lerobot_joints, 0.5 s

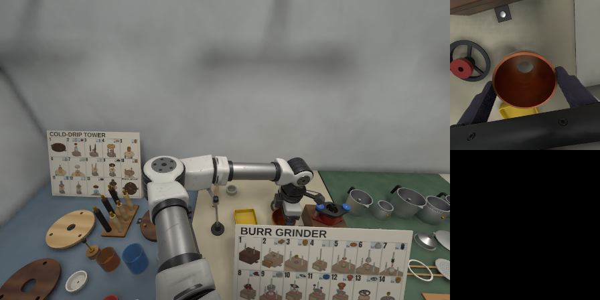R joints -32 92 100 110 92 80 12, 676 -174 870, 0 0 -100, -100 -2 0, 83. Torso joints 669. Base. Camera 257 6 1475, 80 5 -60, 6 -100 0
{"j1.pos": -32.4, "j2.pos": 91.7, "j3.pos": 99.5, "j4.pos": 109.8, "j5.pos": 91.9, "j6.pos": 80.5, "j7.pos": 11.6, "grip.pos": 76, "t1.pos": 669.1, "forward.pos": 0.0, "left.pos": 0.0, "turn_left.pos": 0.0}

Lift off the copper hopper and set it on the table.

{"j1.pos": -32.0, "j2.pos": 89.8, "j3.pos": 102.3, "j4.pos": 108.9, "j5.pos": 94.5, "j6.pos": 78.5, "j7.pos": 11.6, "grip.pos": 87, "t1.pos": 669.0, "forward.pos": -0.1, "left.pos": -0.1, "turn_left.pos": 0.0}
